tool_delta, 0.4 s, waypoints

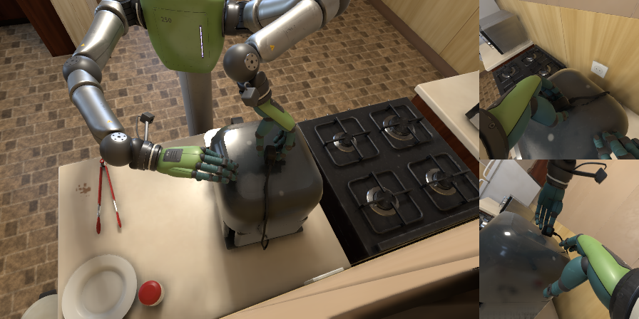R -25 573 303, 65 76 -7, 75 -65 -8, 96, tips 15 -12 123, 21 105 125, 4 106 125, -12 107 122, -28 103 103. L 109 535 341, -10 92 -39, -99 -9 5, 26, tips 14 -24 125, 22 -65 126, 4 -65 126, -13 -58 121, -28 -60 109. Camera 876, 5 86 51, 100 -6 0

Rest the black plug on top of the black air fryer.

R500500500500500500499t500500500i500500500m500500500r500500500l499501500 L500500500500500500538t501514500i499474498m500482500r501474500l499474500
